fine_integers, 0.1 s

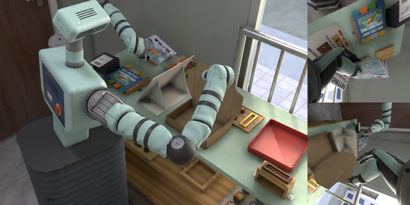R 492 -297 354, 69 13 -71, -18 98 0, 57, tips 13 5 105, 18 74 106, 3 75 105. L 488 194 254, 79 59 -12, 7 11 99, 1, tips 4 -32 103, 17 -42 104, 3 -50 105. Base. Camera -292 -1071 1139, 42 65 -63, 84 -54 0
49189,-29721,35424,-2076,23526,882,5742,1272,457,10492,1771,7435,10567,341,7482,10526,48837,19431,25367,8434,17919,15422,105,362,-3204,10262,1723,-4172,10380,273,-4965,10488,0,0,0

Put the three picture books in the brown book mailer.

49130,-29814,35407,-2079,23513,898,5731,1285,430,10490,1771,7447,10579,343,7500,10528,46858,13807,26636,7401,18793,16251,0,2496,-6935,7642,1643,-2312,9289,468,-3144,9449,8,-11,-1
